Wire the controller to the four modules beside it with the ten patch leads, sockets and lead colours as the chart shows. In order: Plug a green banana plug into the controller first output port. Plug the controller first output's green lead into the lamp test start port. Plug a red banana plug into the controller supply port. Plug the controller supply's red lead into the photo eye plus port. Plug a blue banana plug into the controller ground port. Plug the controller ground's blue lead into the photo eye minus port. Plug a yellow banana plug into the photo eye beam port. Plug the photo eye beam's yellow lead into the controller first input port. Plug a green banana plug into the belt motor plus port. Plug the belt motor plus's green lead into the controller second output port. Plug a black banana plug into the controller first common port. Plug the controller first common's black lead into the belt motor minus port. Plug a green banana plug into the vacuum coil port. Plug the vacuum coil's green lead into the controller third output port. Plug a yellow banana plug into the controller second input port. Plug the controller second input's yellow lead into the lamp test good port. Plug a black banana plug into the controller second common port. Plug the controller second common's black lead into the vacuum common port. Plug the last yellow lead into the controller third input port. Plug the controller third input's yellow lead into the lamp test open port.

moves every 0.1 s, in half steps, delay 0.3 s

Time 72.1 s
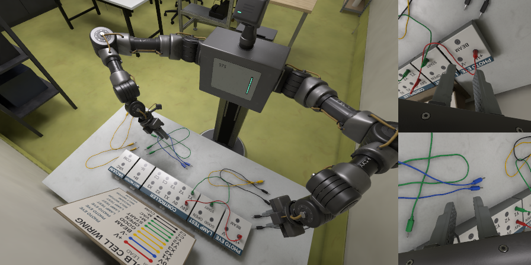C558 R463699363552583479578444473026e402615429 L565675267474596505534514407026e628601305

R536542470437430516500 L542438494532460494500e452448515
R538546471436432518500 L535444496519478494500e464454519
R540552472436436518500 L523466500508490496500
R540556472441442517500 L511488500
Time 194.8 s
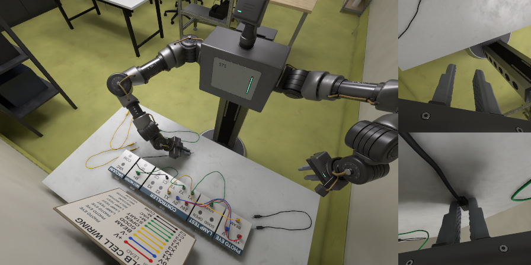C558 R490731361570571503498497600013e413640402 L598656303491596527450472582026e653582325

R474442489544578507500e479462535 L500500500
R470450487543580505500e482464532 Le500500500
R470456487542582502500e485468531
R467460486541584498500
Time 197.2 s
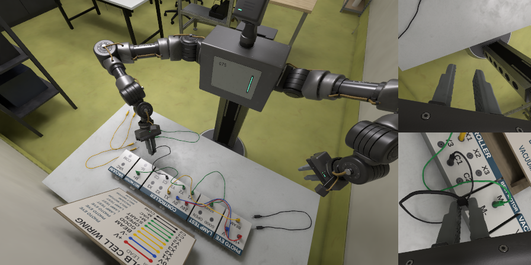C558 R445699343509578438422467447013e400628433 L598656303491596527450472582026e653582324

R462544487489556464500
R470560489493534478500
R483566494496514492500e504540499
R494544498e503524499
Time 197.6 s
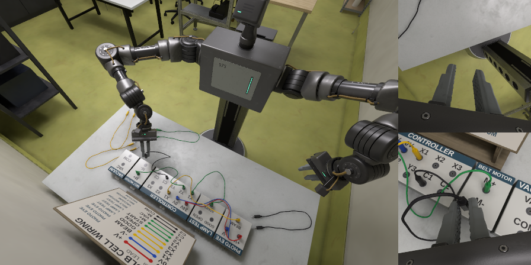C558 R437703340497572431400493497013e399635435 L598656303491596527450472582026e653582325

R500516500
hold
hold
R500500500
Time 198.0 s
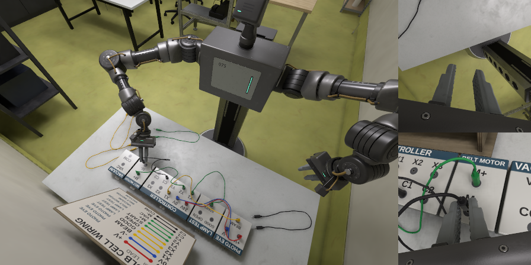C558 R433714339494571430400500508013e400641435 L598656303491596527450472582026e653582325

R500502500501500498500
R500506500
R500510500499500497500
R500512500499500497500
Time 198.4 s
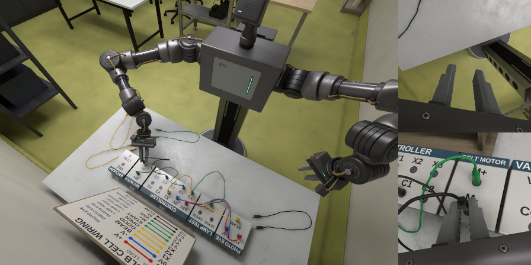C558 R434714339494571430400499507013e400641435 L598656303491596527450472582026e653582325

R500512500
R500512500
R502512501
R502512501
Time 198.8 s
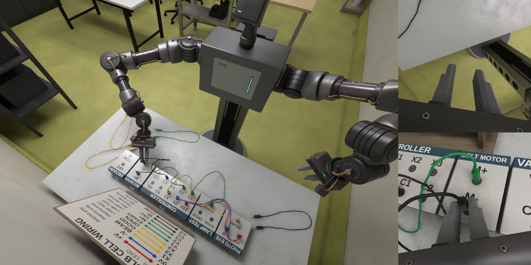C558 R434716339495571429400501508013e400643435 L598656303491596527450472582026e653582325

R500512500
R500512500
R500514500
R500516500
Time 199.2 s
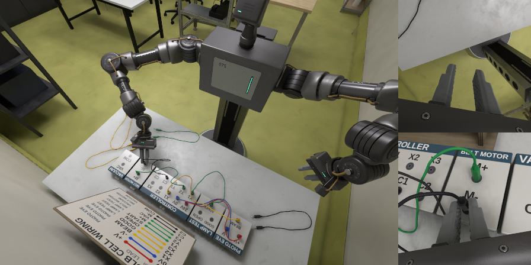C558 R434718339495571429400501508013e400644435 L598656303491596527450472582026e653582325

R500518500
R500516500
R500520500
R500524500
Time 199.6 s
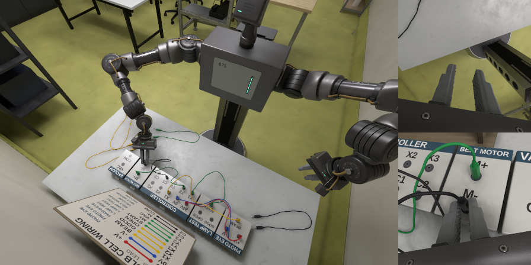C558 R434720339495570429400501508013e400646435 L598656303491596527450472582026e653582325

R500526500
R500524500
R500502500503500499500
hold
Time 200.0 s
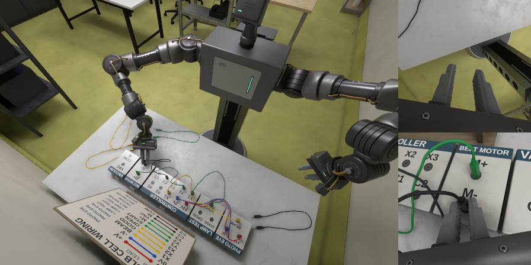C558 R434722338495570428400501508013e401647436 L598656303491596527450472582026e653582324

hold
hold
hold
hold
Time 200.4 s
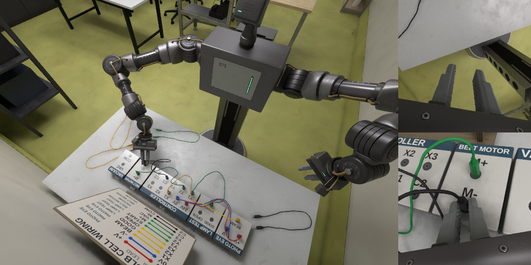C558 R434722338495570429400501508013e401647436 L598656303491596527450472582026e653582325

R502500501503498499500
R502498501
hold
R502498501500500500500
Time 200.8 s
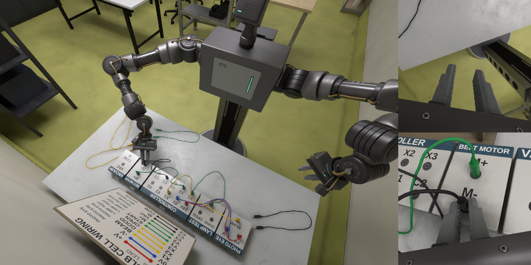C558 R434722338495570429400501508013e401647435 L598656303491596527450472582026e653582325

hold
hold
R502498501500500500513
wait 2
R499498502
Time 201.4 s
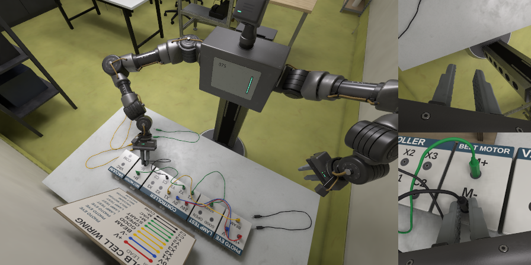C558 R434722338496571429400501508013e401647435 L598656303491596527450472582026e653582325

R499494504
R500474519
R502448537
R505424553502498505500
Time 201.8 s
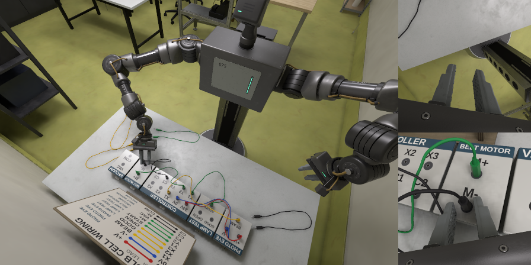C558 R434721339496571429400501508026e401646435 L598656303491596527450472582026e653582325

R510416563507492515500
R514432562518480534500e497426490
R516458557529470550500e506420436
R516482550534464559500e519424398
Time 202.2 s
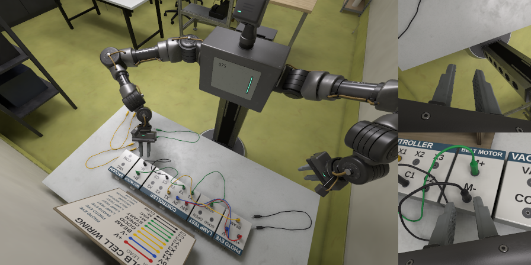C558 R435707349494572431400497505026e398638443 L598656303491596527450472582026e653582325

R517496548538460560500e536426368
R519504547541458559500e560412347
R519510549544458556500e589400332
R518514551549458553500e612400332
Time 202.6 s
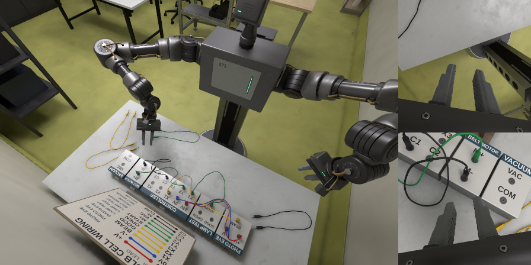C558 R439702360481581444410463477026e401623427 L598656303491596527450472582026e653582325

R518518551552456550500e638416337
R519520553554456545500e643448360
R521524556556456541500e641476378
R521526556559456536500e635500399
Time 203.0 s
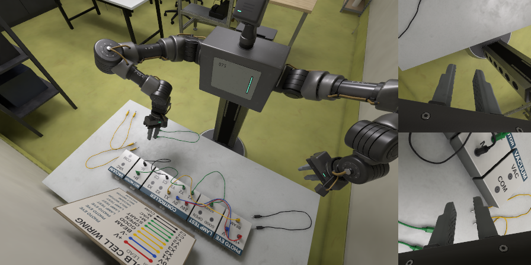C558 R443705370465586462440449438026e422605395 L598656303491596527450472582026e653582324

R521530556561456532500
R517538553560458528500
R512546549556462522500
R503554535543472515500
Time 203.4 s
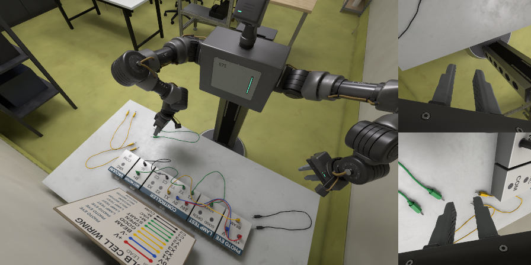C558 R447710381451586484476469408026e447604374 L598656303491596527450472582026e653582324

R494554523529482508500
R493536513515492505500
R496514505
hold
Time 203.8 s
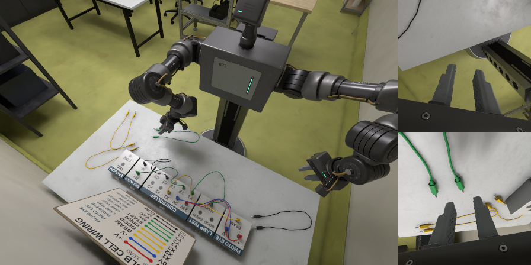C558 R448720388443582499499498400026e455618367 L598656303491596527450472582026e653582325

hold
hold
R487512500
R475526500499498497500
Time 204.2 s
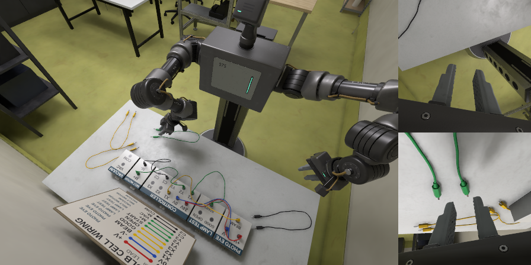C558 R448722389442582500500501400026e456620366 L598656303491596527450472582026e653582325

R466538499e448538522
R464544500e445548525
R468544499e453548524 Le500500500
R477536498e467538520
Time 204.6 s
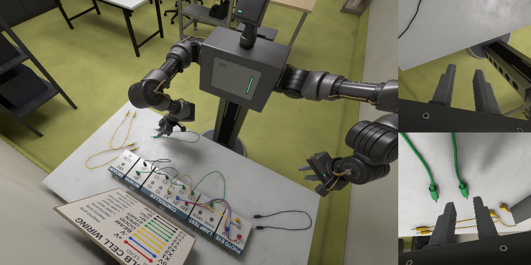C558 R444726389443582500501500400026e450624369 L598656303491596527450472582026e653582325

R488526498e481528512 Le498504499
R494518500e488520509
hold
hold
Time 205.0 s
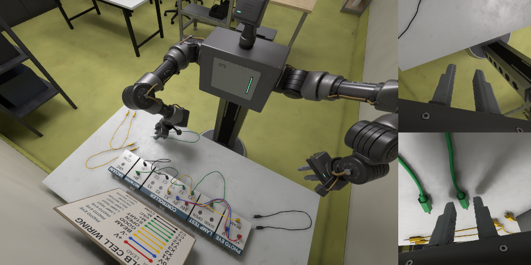C558 R439734388443582500501500400026e442632373 L598656303491596527450472582026e653583325

hold
R500502500500498500474
hold
hold
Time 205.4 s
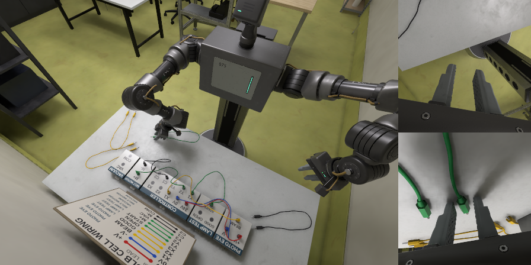C558 R438735388443582499501500400026e441633373 L598656303491596527450472582026e653582324

hold
hold
hold
hold
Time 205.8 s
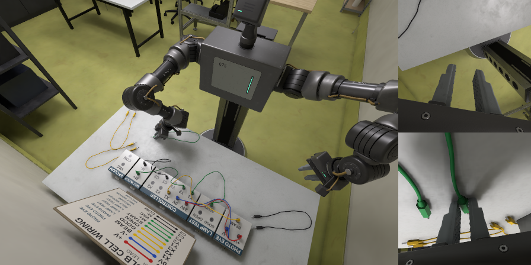C558 R439735388443582499502500400013e442634373 L598656303491596527450472582026e653582324

hold
R497470497494506500500
R493438491485512499500e499438502
R485418482467524497500e492414510
R480420474451538495500e490418518
R473428463439548493500
R467440455434550489500
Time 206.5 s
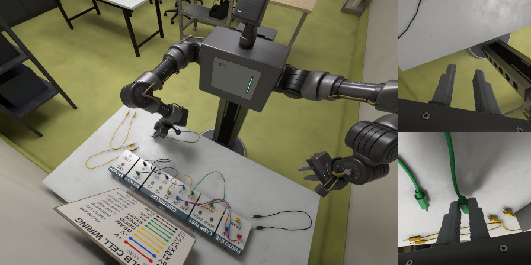C558 R438727387443582496496493400013e441623374 L598656303491596527450472582026e653582324

R462450451433550485500
R462460446433550480500
R459468443432548476500
R457474440433548474500
